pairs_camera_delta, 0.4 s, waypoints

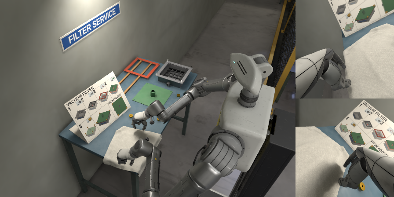R -56 195 1573, 0 73 68, -97 -18 19, 24, tips 14 23 134, 17 78 136, 7 47 80, -11 43 71. L -125 370 1384, 0 73 68, 97 18 -19, 24, tips 14 -23 134, 17 -79 135, 7 -47 81, -11 -43 71. Base. Camera 1250, 0 -74 -68

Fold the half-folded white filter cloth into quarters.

R: position x=+0 y=+17 z=+15 rotation rx=-0.1 ry=-0.1 rz=+0.2 grip=-1 thumb thumb_x=+0 thumb_y=+0 thumb_z=+0 index index_x=-1 index_y=+1 index_z=+0 middle middle_x=+0 middle_y=+0 middle_z=-1 ring ring_x=+0 ring_y=+0 ring_z=+0 | L: position x=+0 y=+17 z=+15 rotation rx=+0.0 ry=+0.1 rz=+0.1 grip=+1 thumb thumb_x=+0 thumb_y=+0 thumb_z=+0 index index_x=+0 index_y=+0 index_z=+0 middle middle_x=+0 middle_y=+0 middle_z=+0 | base forward=+0 left=+0 turn_left=+0.0
